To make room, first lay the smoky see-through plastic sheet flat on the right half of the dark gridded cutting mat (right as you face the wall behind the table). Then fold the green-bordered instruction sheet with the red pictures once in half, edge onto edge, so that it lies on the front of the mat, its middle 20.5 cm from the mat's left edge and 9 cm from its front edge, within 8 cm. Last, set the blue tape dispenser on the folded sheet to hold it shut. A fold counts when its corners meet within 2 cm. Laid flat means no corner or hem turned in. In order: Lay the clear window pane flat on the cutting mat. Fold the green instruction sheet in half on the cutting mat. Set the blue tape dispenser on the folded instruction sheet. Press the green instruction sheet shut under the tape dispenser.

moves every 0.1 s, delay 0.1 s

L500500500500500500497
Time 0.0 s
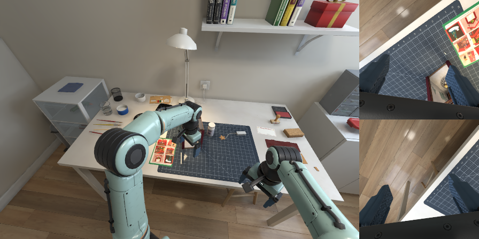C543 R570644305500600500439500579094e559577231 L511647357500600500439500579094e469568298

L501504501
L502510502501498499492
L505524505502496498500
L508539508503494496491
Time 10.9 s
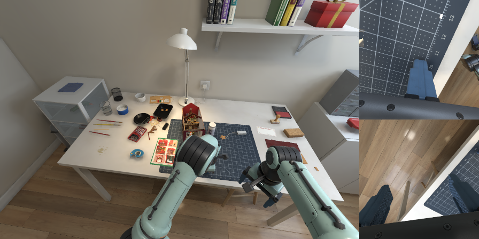C543 R570644305500600500439500579094e559577231 L539702353500600500500500400000e512589309

L532501499500502500500
L531501499500502500500
L526501499
L518501499
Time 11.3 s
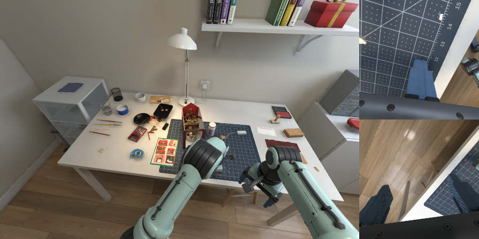C543 R570644305500600500439500579094e559577231 L549702353500600500498500400000e517592308

hold
hold
hold
hold
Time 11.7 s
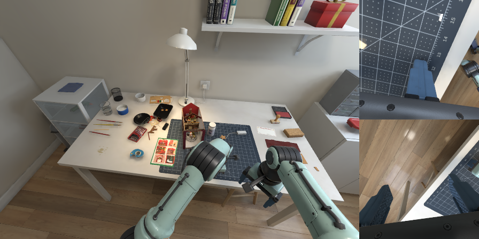C543 R570644305500600500439500579094e559577231 L552702353500600500497500400000e519593308

hold
L501501500
L505501500500501500500
L511501501
L521501503500502500500
L529501505
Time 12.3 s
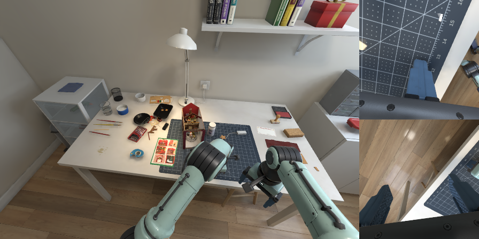C543 R570644305500600500439500579094e559577231 L554702353499600500496500400000e521595308

L535501506500502499500
L538501506500503500500
L540502506
L540501506500503500500
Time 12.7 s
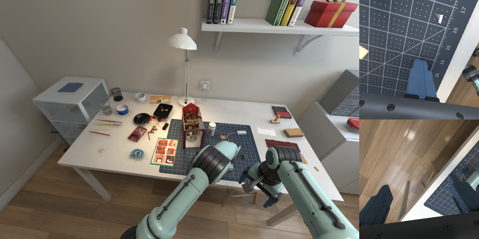C543 R570644305500600500439500579094e559577231 L563702355500600500494500400000e525599308

L540501506
L540502506500503499500
L540502506
L538501505500503500500
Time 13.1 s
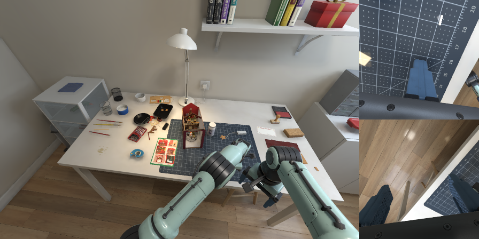C543 R570644305500600500439500579094e559577231 L575702357500600500492500400000e530608308

L532501504500502500500
L525502503
L515502502
hold
